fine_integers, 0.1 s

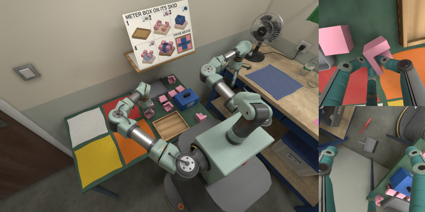R 421 -476 221, 0 0 -100, 0 100 0, 142, tips 0 -82 147, 71 41 147, -71 41 147. L 545 162 73, 0 0 -100, -96 -27 0, 7, tips 0 19 146, 7 -4 144, -6 -4 144. Base. Camera -45 387 993, 51 -29 -81, -50 -87 0
42096,-47637,22125,-5,-31396,-20,14210,0,-8181,14668,7069,4080,14675,-7069,4079,14675,54525,16152,7321,-25036,18956,-4,700,0,1860,14642,682,-439,14388,-647,-433,14403,0,0,0

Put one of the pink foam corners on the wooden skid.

42100,-47635,22125,-5,-31408,-26,14210,0,-8180,14669,7067,4079,14675,-7068,4079,14675,53528,16012,9395,-25763,17961,11,0,0,760,14142,-118,61,13888,153,67,13903,-15,-7,0
